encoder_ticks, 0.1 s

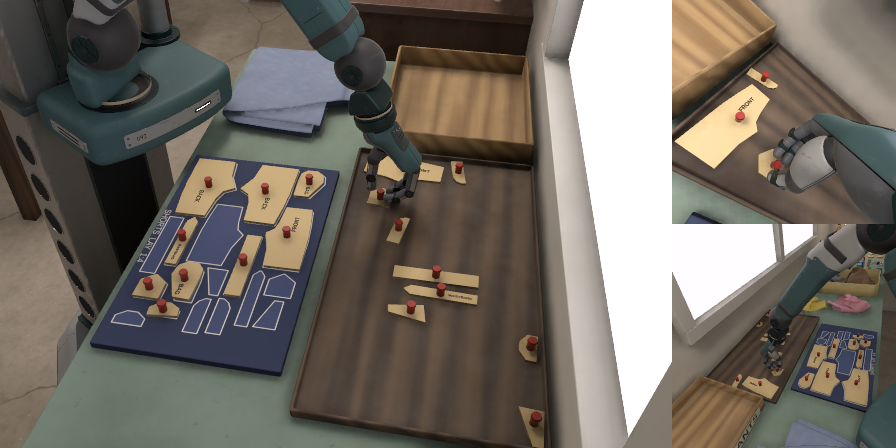R joints -23 28 113 20 0, 499 200 33, -30 -13 -95, 87 37 -33, 17, tips 15 31 125, 24 63 126, 6 63 126. Torso joints 556. Base. Camera 1023 -493 738, -50 55 -67, 74 67 0
1789,2368,3339,2281,2045,17,15,31,125,24,63,126,6,63,126,556,0,0,2048

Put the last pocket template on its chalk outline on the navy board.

1790,2375,3340,2272,2045,17,15,31,125,24,63,126,6,63,126,556,0,0,2048
